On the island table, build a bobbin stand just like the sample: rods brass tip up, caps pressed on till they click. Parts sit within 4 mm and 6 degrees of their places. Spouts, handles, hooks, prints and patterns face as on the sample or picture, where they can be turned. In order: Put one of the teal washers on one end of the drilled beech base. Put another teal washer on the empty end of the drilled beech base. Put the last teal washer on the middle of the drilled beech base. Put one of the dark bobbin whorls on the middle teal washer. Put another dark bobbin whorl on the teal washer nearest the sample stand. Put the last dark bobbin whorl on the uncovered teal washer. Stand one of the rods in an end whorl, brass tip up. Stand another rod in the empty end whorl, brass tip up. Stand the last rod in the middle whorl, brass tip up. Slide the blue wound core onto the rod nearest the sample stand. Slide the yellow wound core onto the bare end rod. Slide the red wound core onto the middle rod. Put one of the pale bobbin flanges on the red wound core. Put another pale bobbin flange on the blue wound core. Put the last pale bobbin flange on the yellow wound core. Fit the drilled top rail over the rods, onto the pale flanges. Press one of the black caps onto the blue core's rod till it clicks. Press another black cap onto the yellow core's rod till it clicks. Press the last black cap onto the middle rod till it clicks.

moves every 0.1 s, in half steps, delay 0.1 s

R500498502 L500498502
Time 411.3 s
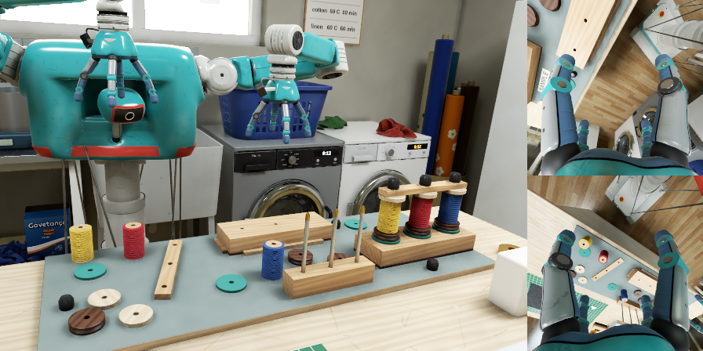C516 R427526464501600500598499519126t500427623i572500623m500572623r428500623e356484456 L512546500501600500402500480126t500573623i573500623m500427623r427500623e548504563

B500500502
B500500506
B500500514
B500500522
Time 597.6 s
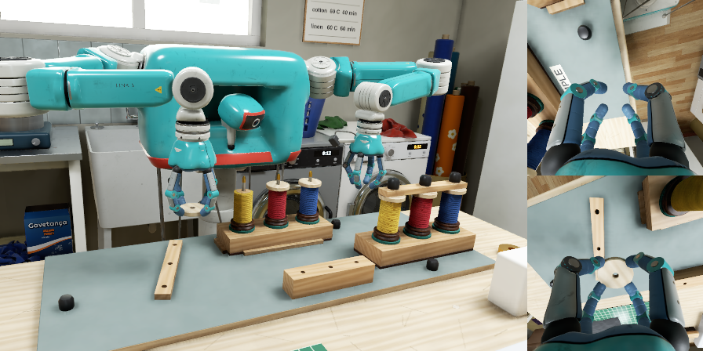C516 R472569433500600500580500440044t500472623i528500622m500529623r471500622e398519428 L568576505501600500417500556035t500524623i524500623m500476623r476500623e619511554

R568442568
R566446568500500500500
R557454559
R549462549
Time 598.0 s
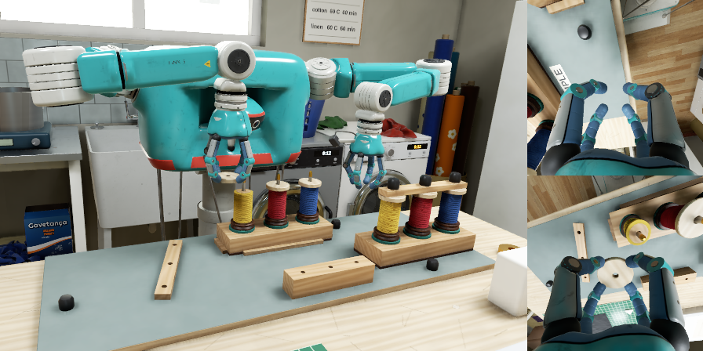C516 R486559446499600500580501440044t500472623i528500622m500529623r471500622e417513426 L568576505501600500417500556035t500524623i524500623m500476623r476500623e619512554

R533476533
R519486520
R508494510
hold
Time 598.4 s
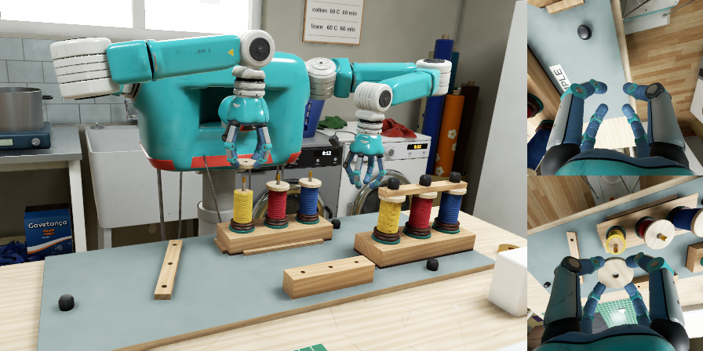C516 R494553454499600500580501440044t500472623i528500622m500529623r471500622e427510428 L568576505501600500417500556035t500524623i524500623m500476623r476500623e619512554

hold
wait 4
R500500504
R500502506
R498504506
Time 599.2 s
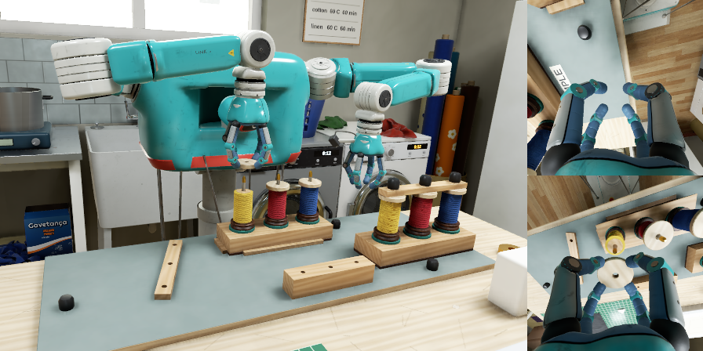C516 R494553454500600500580500440044t500472623i528500622m500529623r471500622e428510428 L568576505501600500417500556035t500524623i524500623m500476623r476500623e619512554

R498506508
R498506508m500471487r527500487
R498506508
R498506508
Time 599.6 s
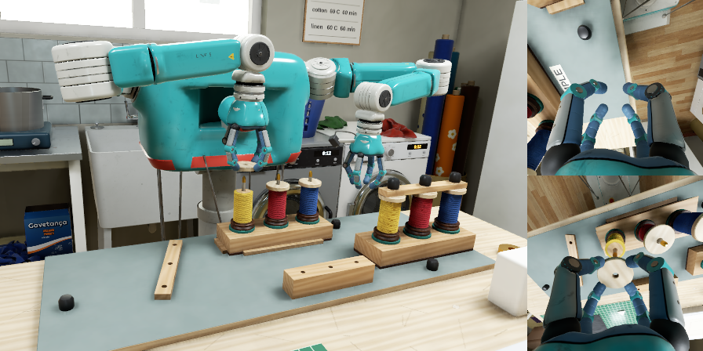C516 R494555455500600500580500440044t500472623i528500622m500529623r471500622e428511428 L568576505501600500417500556035t500524623i524500623m500476623r476500623e619512554

R498506508
R498506508
R498506508
R498506506
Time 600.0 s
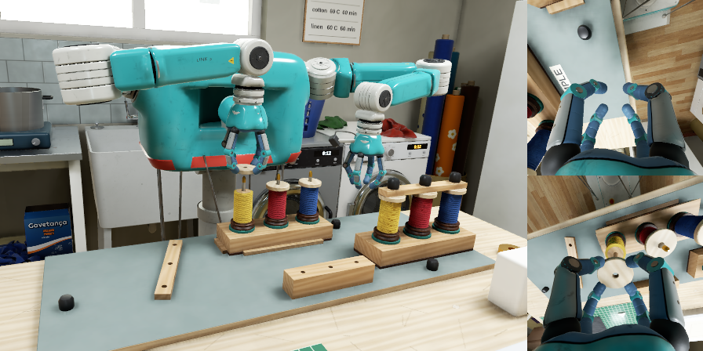C516 R493557457500600500580500440044t500472623i528500622m500529623r471500622e428512428 L568576505501600500417500556035t500524623i524500623m500476623r476500623e619512554

R500506506
R500506506
R498508506
R498508504
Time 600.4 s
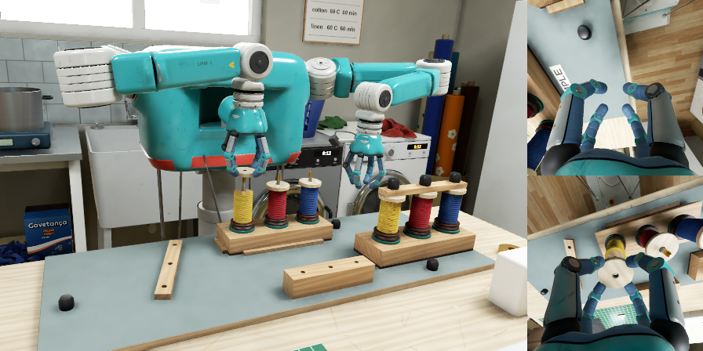C516 R493559458500600500580500440044t500472623i528500622m500529623r471500622e428513428 L568576505501600500417500556035t500524623i524500623m500476623r476500623e619512554

R500508502
R500508502
R498508502
R498508500
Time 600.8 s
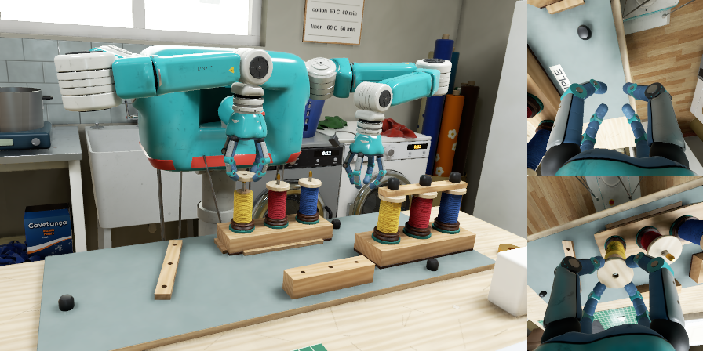C516 R493561458500600500580501440044t500472623i528500622m500529623r471500622e428515428 L568576505501600500417500556035t500524623i524500623m500476623r476500623e619512554

R500508500
R500508502
R500508502
R500508502
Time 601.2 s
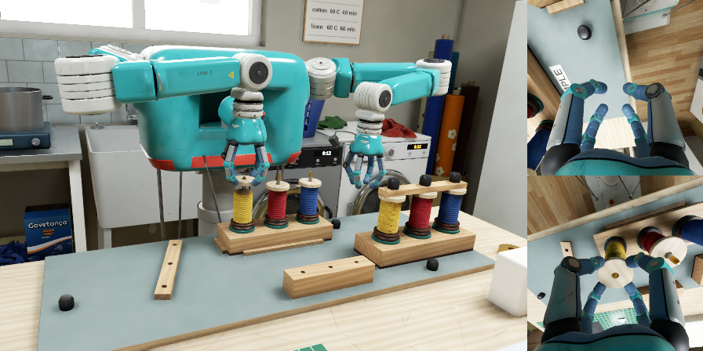C516 R493564458500600500580501440044t500472623i528500622m500529623r471500622e428516428 L568576505501600500417500556035t500524623i524500623m500476623r476500623e619512554

R500508502
R500508502
R498508502
R498508500
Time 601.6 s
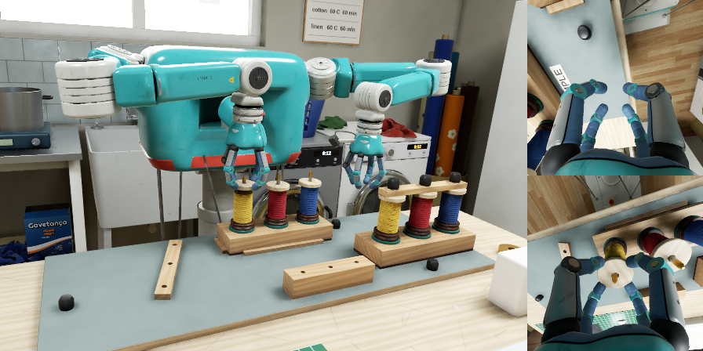C516 R493566458500600500580500440044t500472623i528500622m500529623r471500622e428518428 L568576505501600500417500556035t500524623i524500623m500476623r476500623e619512554

R500508500
R500508502
R500508502
R500504502
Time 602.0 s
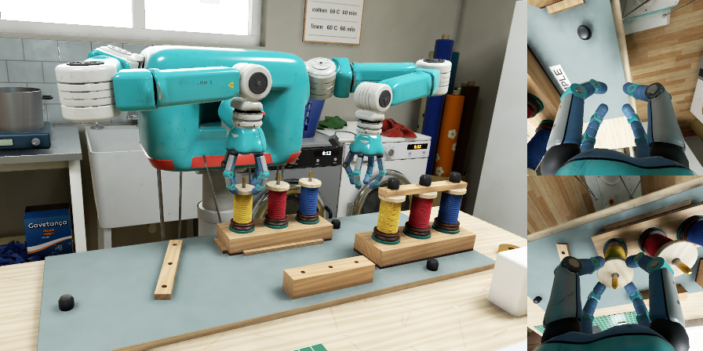C516 R493568458500600500580501440044t500472623i528500622m500529623r471500622e428519428 L568576505501600500417500556035t500524623i524500623m500476623r476500623e619512554

R500498502
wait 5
R498496500t500513495i483500494m500482494r518500493
Rt500502499i497500499m500497499r503500499
R500496502t500499500i501500500m500501500r499500500
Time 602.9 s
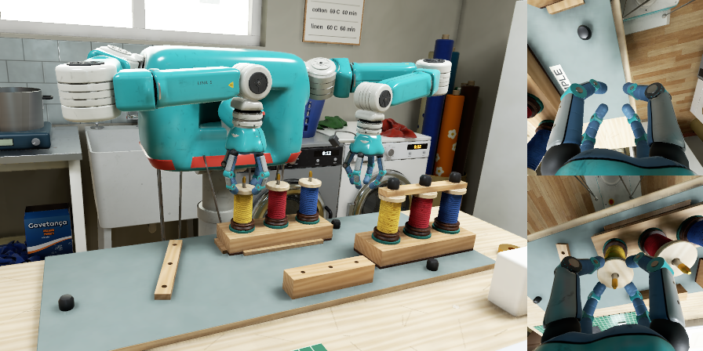C516 R493568458500600500580500440044t500472622i528500622m500529623r471500622e428519428 L568576505501600500417500556035t500524623i524500623m500476623r476500623e619512554

R500492502
R498484500t500499500i501500500m500501500r499500500
R496474498500496500500t500498500i502500500m500502500r498500500
R488460494500486500500t500496500i503500500m500503500r497500500
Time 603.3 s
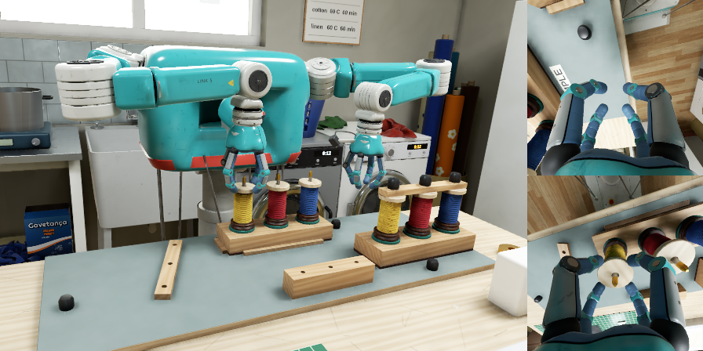C516 R493567458500600500580500440048t500470623i531500623m500531623r469500622e428518428 L568576505501600500417500556035t500524623i524500623m500476623r476500623e619512554

R480450486500478500500r498500500
R474446481500470500500t500498500i502500500
R473448477500464500500t500499500r499500500
R473460477500462500500t500499500m500501500
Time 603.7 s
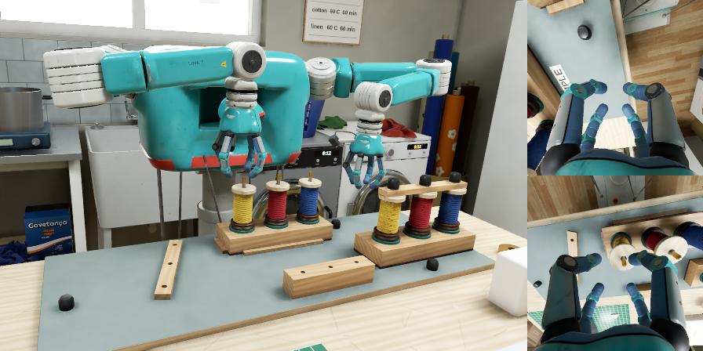C516 R489557455500600500588500453055t500466623i533500623m500534623r467500623e424513427 L568576505501600500417500556035t500524623i524500623m500476623r476500623e619512554

R471476477500464500500i501500500r499500500
R471492475500464500500
R471504475500464500500
R471516477500462500500r499500501
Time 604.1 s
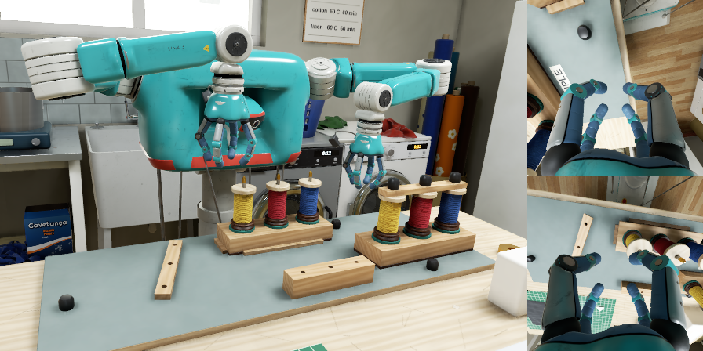C516 R484552450500600500597500477056t500465623i534500623m500535623r466500623e416511426 L568576505501600500417500556035t500524623i524500623m500476623r476500623e619512554

R473526477500462500500
R473534475500464500500
R471538475500464500500
R471542477500462500500
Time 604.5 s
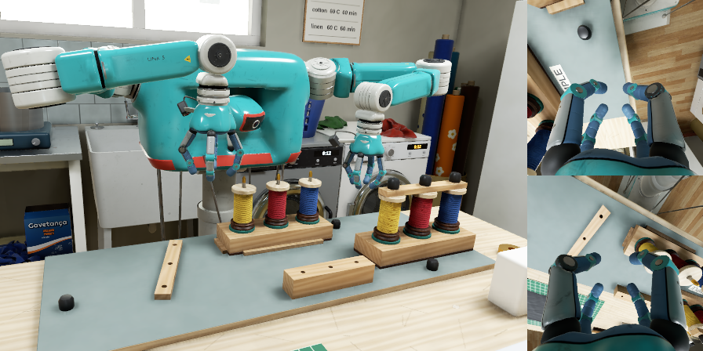C516 R477557444500600500600500508056t500465623i535500623m500535623r465500623e408515426 L568576505501600500417500556035t500524623i524500623m500476623r476500623e619512554

R473544477500462500500
R473546477500464500500
R473548477500464500500
R471550475500462500500
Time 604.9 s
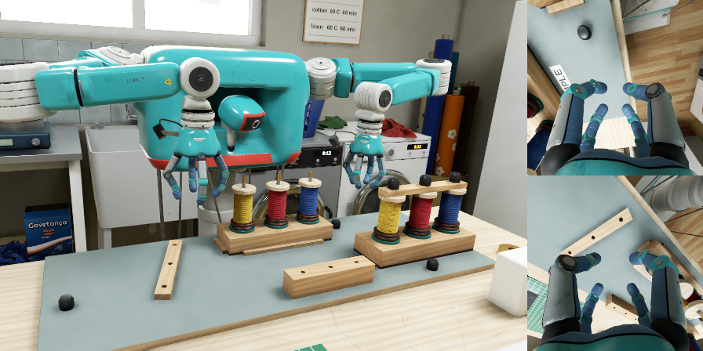C516 R471568438500600500593500536056t500465623i535500623m500535623r465500623e400521427 L568576505501600500417500556035t500524623i524500623m500476623r476500623e619512554

R471550475500462500500
R471548477500464500500
R473548477500464498500
R477544479500468498500
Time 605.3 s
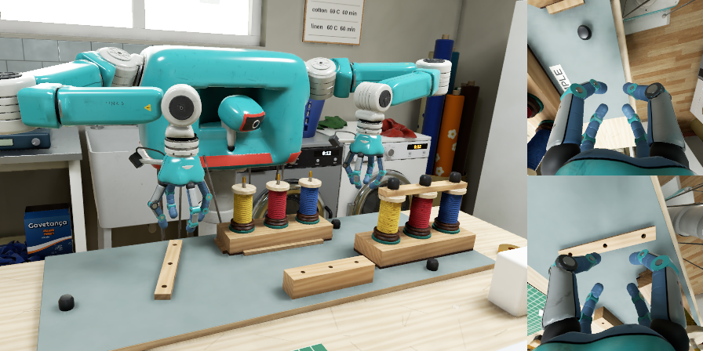C516 R464579433499600500579500561056t500465623i535500623m500535623r465500624e392526429 L568576505501600500417500556035t500524623i524500623m500476623r476500623e619512554

R480538484500474500500e484506506
R486530490498484500500
R494520496498492500500
R498510500
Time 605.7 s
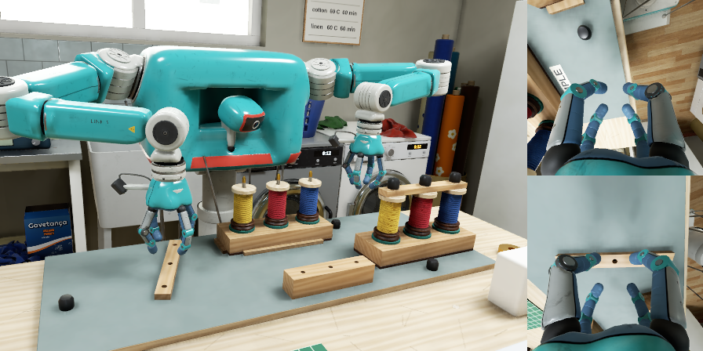C516 R460589429500600500566500575056t500465623i535500623m500535623r465500624e388528431 L568576505501600500417500556035t500524623i524500623m500476623r476500623e619512554

R500502502
hold
hold
hold
R500506502
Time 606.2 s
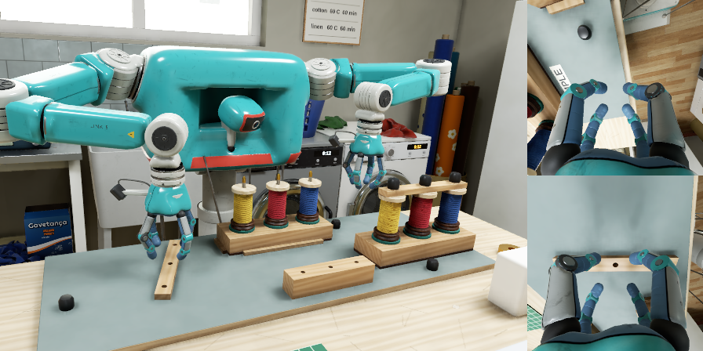C516 R459590429500600500565500576056t500465623i535500623m500535623r465500624e388529431 L568576505501600500417500556035t500524623i524500623m500476623r476500623e619512554

R502516502
R502528502
R500534500
R500526500
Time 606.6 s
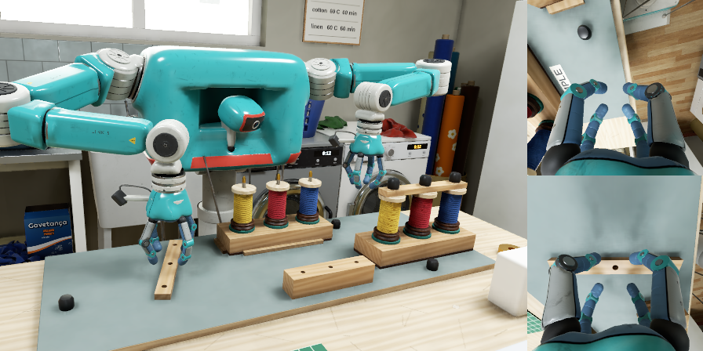C516 R460594429500600500565500576056t500465623i535500623m500535623r465500624e388532431 L568576505501600500417500556035t500524623i524500623m500476623r476500623e619512554

R500514502
R500506502
hold
hold
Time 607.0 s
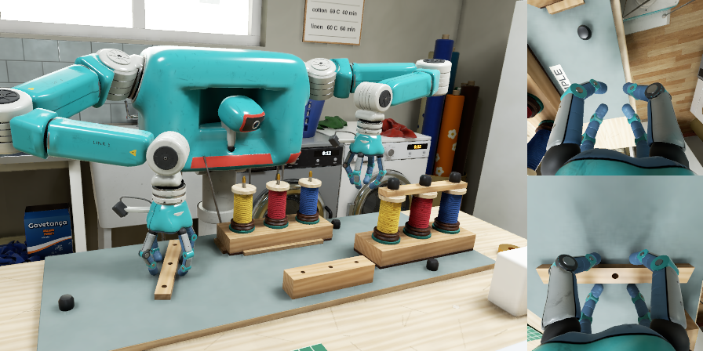C516 R460599429500600500565500576056t500465623i535500623m500535623r465500624e389534432 L568576505501600500417500556035t500524623i524500623m500476623r476500623e619512554

Rt500504500i496500500m500495500r505500500
Rr506500500
Rt500504501i496500501m500495500
Rt500504501i496500501m500495500r506500500
Rt500505500i495500500m500495500r506500500
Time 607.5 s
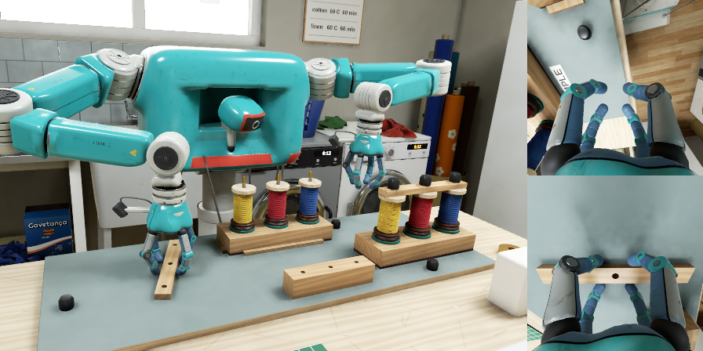C516 R460599429500600500565500576048t500469623i531500623m500530623r470500623e389534432 L568576505501600500417500556035t500524623i524500623m500476623r476500623e619512554

Rt500506500i494500500m500495500r506500500
Rt500506500i494500500m500495500r506500500
Rt500501500i497500500m500494500r501500500
Rt500503498i495500498m500495498r506500497
Rt500507497i490500496m500490496r512500495
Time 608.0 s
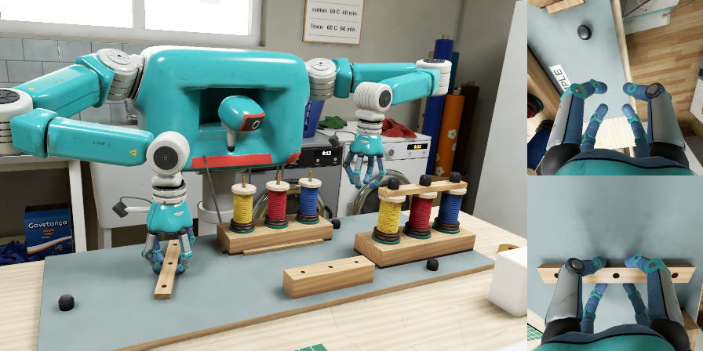C516 R460599429500600499565501576039t500473624i527500624m500526624r474500624e389534432 L568576505501600500417500556035t500524623i524500623m500476623r476500623e619512554

Rt500508497
Rr510500497
hold
hold
R500490502
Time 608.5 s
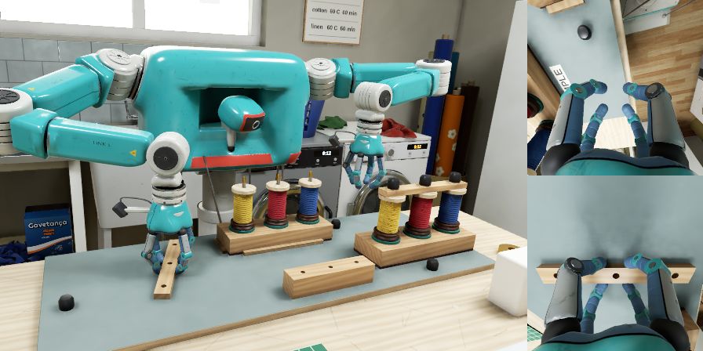C516 R460599429500600500565501576037t500474623i526500623m500525623r475500623e389534432 L568576505501600500417500556035t500524623i524500623m500476623r476500623e619512554

R500480502
R502464502500502500500
R506448506500504500500
R516432512500510500500
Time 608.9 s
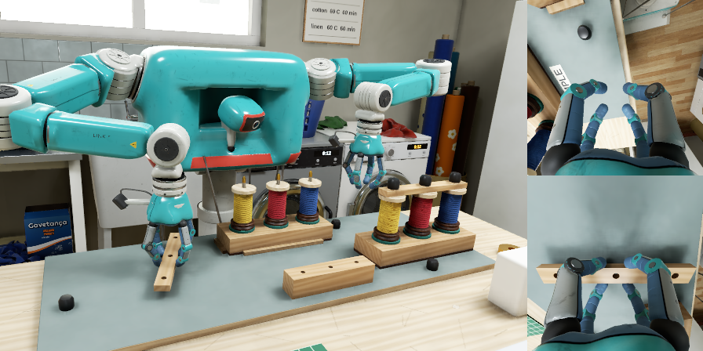C516 R460595429500600500565500576037t500474623i526500623m500525623r475500623e389532431 L568576505501600500417500556035t500524623i524500623m500476623r476500623e619512554

R524420517500516500500
R531412521500522500500
R535406525500524500500
R539406525500526500500
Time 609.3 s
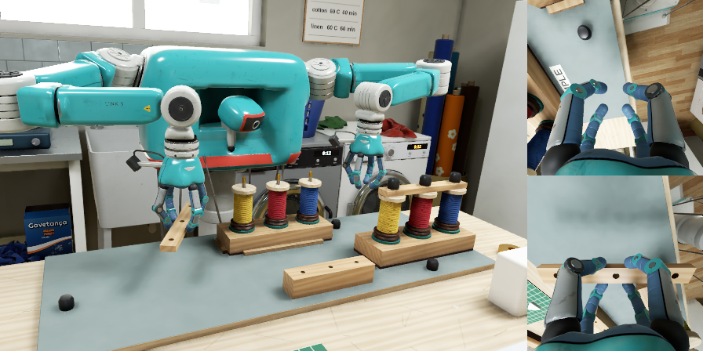C516 R466576433500600500575500566037t500474623i526500623m500525623r475500623e393525429 L568576505501600500417500556035t500524623i524500623m500476623r476500623e619512554

R541410527500528500500
R545426529500530500500
R549444531500532500500
R551460533500536500500
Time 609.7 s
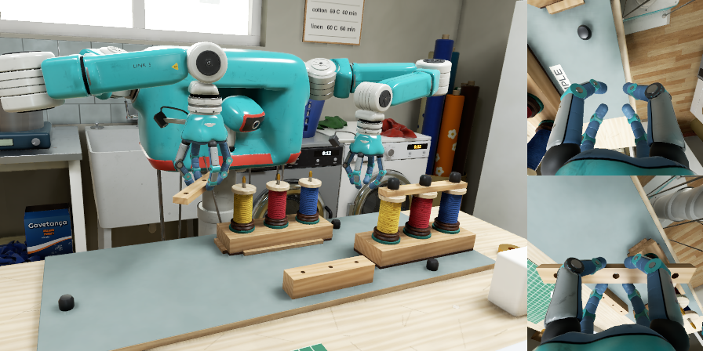C516 R476558438500600500588500548037t500474623i526500623m500525623r475500623e404516427 L568576505501600500417500556035t500524623i524500623m500476623r476500623e619512554

R553470533500536500500
R551480533500536500500
R551486533500536500500
R553490533500536500500
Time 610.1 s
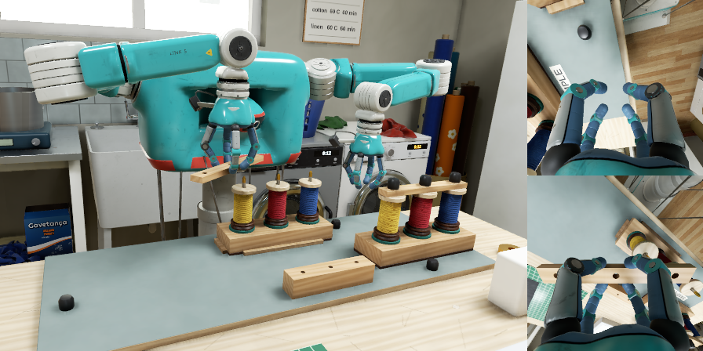C516 R488553446500600500598500522037t500474623i526500623m500525623r475500623e418512426 L568576505501600500417500556035t500524623i524500623m500476623r476500623e619512554

R553494533500536500500
R553496535500536500500
R553496535500536498500
R553494533500536498500
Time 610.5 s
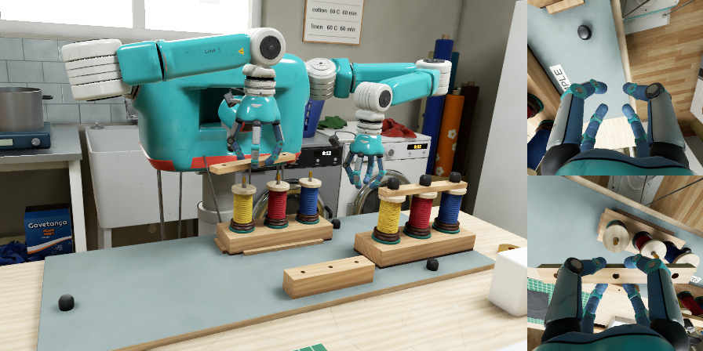C516 R500552453500600500600500494037t500474623i526500623m500525623r475500623e432510429 L568576505501600500417500556035t500524623i524500623m500476623r476500623e619512554

R551494533500534500500
R545496529500530500500
R535498523500524500500
R524500517500516498500
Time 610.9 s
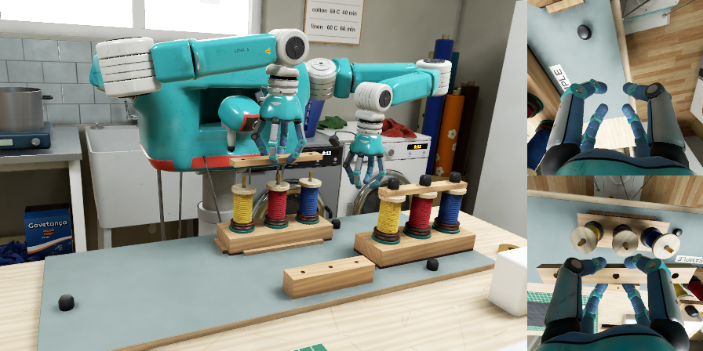C516 R511552459500600500595500470037t500474623i526500623m500525623r475500623e444509433 L568576505501600500417500556035t500524623i524500623m500476623r476500623e619512554

R512502510500510498500i491499497r509499497
R504502506i491499497r509499497
Ri491499497r509499497
Ri491499497r509499497
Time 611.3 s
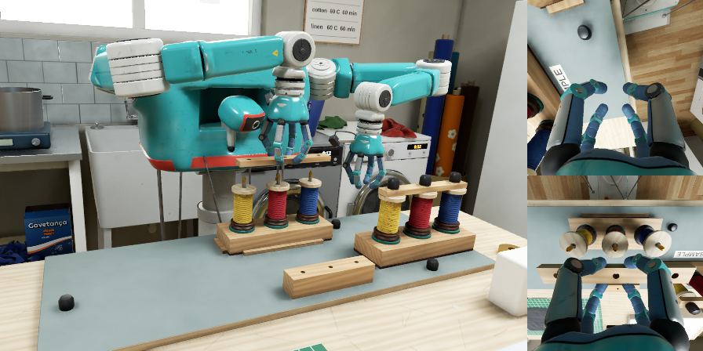C516 R514553461500600501593500464037t500474623i526500623m500525623r475500623e447509434 L568576505501600500417500556035t500524623i524500623m500476623r476500623e619512554

Ri491499497r509499497
Ri491499497r509499497
Ri491499497r509499497
Ri491499497r509499497
Ri491498497r509498497
Ri491498497r509498497
Ri491498497r509498497
Ri491498497r509498497
R500500504i491498497r509498497
R498504506i491498497r509498497
R496506508i491498497r509498497
R496506508498500502500i491498497r509498497
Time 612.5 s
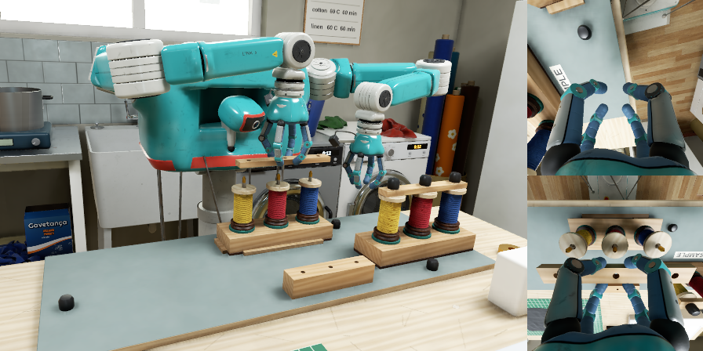C516 R513553462500600501593500464037t500474623i526500623m500525623r475500623e447510434 L568576505501600500417500556035t500524623i524500623m500476623r476500623e619512554

R496506508i491498497r509498497
R496506508i491498497r509498497
R496506508i491498497r509498497
R496506508i491498497r509498497
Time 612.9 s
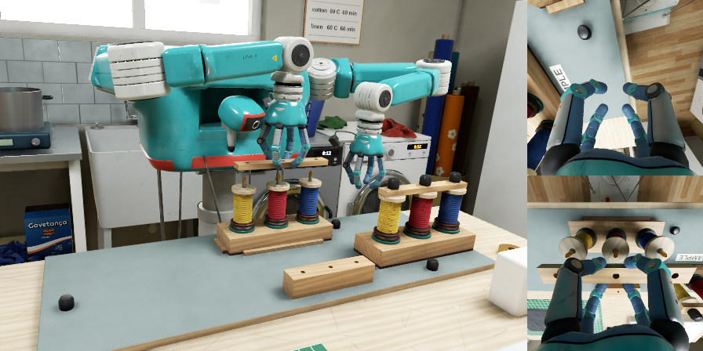C516 R513555463500600500593500464037t500474623i526500623m500525623r475500623e447510434 L568576505501600500417500556035t500524623i524500623m500476623r476500623e619512554

R496506508i491498497r509498497
R496506508500498500500i491498497r509498497
R496506508i491498497r509498497
R498506508i491498497r509498497
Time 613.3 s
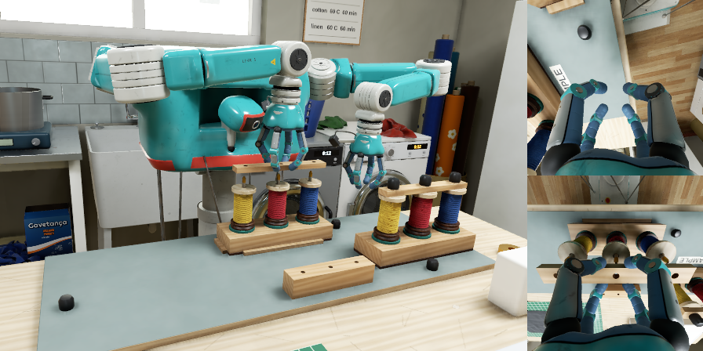C516 R512557464500600500594500465037t500474623i526500623m500525623r475500623e447512434 L568576505501600500417500556035t500524623i524500623m500476623r476500623e619512554

R498506508i491498497r509498497
R498506506i491498497r509498497
R498508504i491498496r509498497
R498508502i491498496r509498497
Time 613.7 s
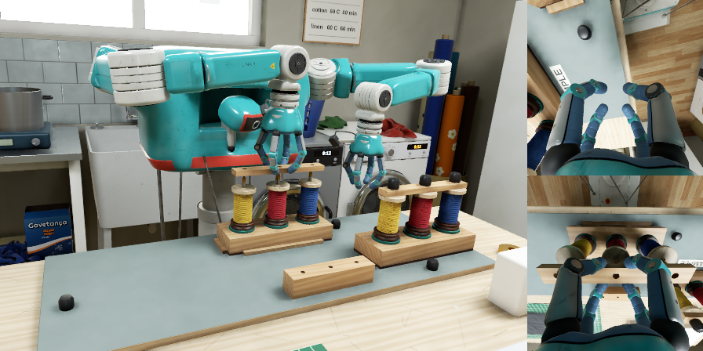C516 R511559466500600500594500465037t500474623i526500623m500525623r475500623e447513434 L568576505501600500417500556035t500524623i524500623m500476623r476500623e619512554

R500508502i491498497r509498497
R500508502i491498497r509498497
R498508500i491498497r509498497
R498508500i491498497m500492497r509498497
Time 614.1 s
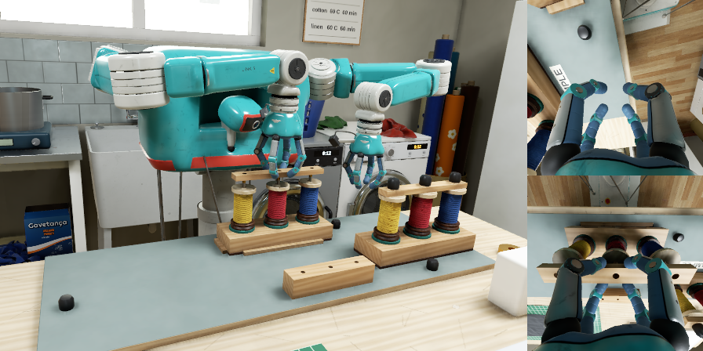C516 R511561466500600500594500465037t500474623i526500623m500525623r475500623e447514434 L568576505501600500417500556035t500524623i524500623m500476623r476500623e619512554

R500508500i491498497r509498497
R500510502i491498497r509498497
R500510502i491498497r509498497
R500508500i491498497r509498497
